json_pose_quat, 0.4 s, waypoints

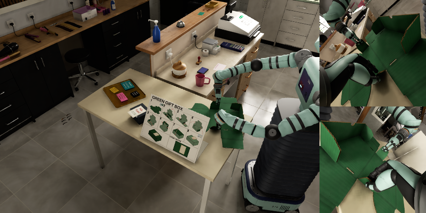R 555 -137 917, 0 0 -100, 2 100 0, 3, tips 12 29 104, 18 45 106, 4 44 106. L 550 105 914, 0 0 -100, -6 100 0, 8, tips 12 -25 105, 18 -47 105, 3 -44 106. Base. Camera 728 1325 2113, 14 -74 -65, -99 -16 -2
{"right": {"position": [0.555, -0.137, 0.917], "rotation": [0.002, -0.008, -1.000, 0.002], "gripper": 0.003, "thumb": [0.012, 0.029, 0.104], "index": [0.018, 0.045, 0.106], "middle": [0.004, 0.044, 0.106]}, "left": {"position": [0.550, 0.105, 0.914], "rotation": [0.000, -0.028, 1.000, 0.002], "gripper": 0.008, "thumb": [0.012, -0.025, 0.105], "index": [0.018, -0.047, 0.105], "middle": [0.003, -0.044, 0.106]}, "base": [0.000, 0.000, 0.000]}

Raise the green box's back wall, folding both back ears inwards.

{"right": {"position": [0.555, -0.125, 0.918], "gripper": 0.000, "thumb": [0.016, 0.054, 0.092], "index": [0.016, 0.029, 0.097], "middle": [0.004, 0.037, 0.100]}, "left": {"position": [0.550, 0.088, 0.918], "rotation": [0.000, -0.028, 1.000, 0.001], "gripper": 0.000, "thumb": [0.016, -0.053, 0.093], "index": [0.016, -0.028, 0.097], "middle": [0.004, -0.038, 0.100]}}
